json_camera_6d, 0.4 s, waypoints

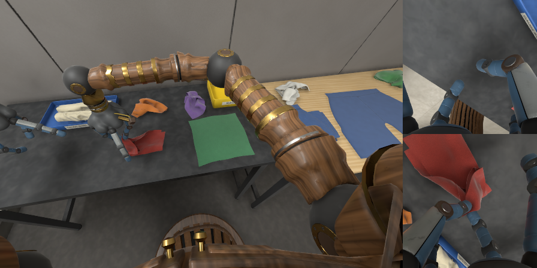R -342 13 673, 0 59 81, -89 38 -27, 0, tips 0 -9 180, 116 0 177, -5 10 180, -116 0 177. L -685 30 604, 0 59 81, -17 -80 58, 40, tips 0 30 179, 146 0 157, 0 -30 179, -146 0 158. Base. Head -10 54. Camera 649, 0 -59 -81
{"right": {"position": [-0.342, 0.013, 0.673], "rotation": [0.466, 0.716, -0.520, -0.885, 0.379, -0.270], "gripper": 0.000, "thumb": [0.000, -0.009, 0.180], "index": [0.116, 0.000, 0.177], "middle": [-0.005, 0.010, 0.180], "ring": [-0.116, 0.000, 0.177]}, "left": {"position": [-0.685, 0.030, 0.604], "rotation": [-0.986, 0.135, -0.103, -0.169, -0.797, 0.579], "gripper": 0.040, "thumb": [0.000, 0.030, 0.179], "index": [0.146, 0.000, 0.157], "middle": [0.000, -0.030, 0.179], "ring": [-0.146, 0.000, 0.158]}, "base": [0.000, 0.000, 0.000], "head": [-0.172, 0.942]}

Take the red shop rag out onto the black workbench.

{"right": {"position": [-0.377, 0.036, 0.691], "rotation": [0.466, 0.719, -0.515, -0.885, 0.378, -0.272], "gripper": 0.000, "thumb": [0.000, 0.008, 0.169], "index": [0.116, 0.000, 0.177], "middle": [0.000, -0.013, 0.165], "ring": [-0.116, 0.000, 0.176]}, "left": {"position": [-0.685, 0.030, 0.604], "rotation": [-0.986, 0.135, -0.103, -0.169, -0.797, 0.579], "gripper": 0.040, "thumb": [0.000, 0.030, 0.179], "index": [0.146, 0.000, 0.157], "middle": [0.000, -0.030, 0.179], "ring": [-0.146, 0.000, 0.157]}, "base": [0.000, 0.000, 0.000], "head": [-0.172, 0.942]}
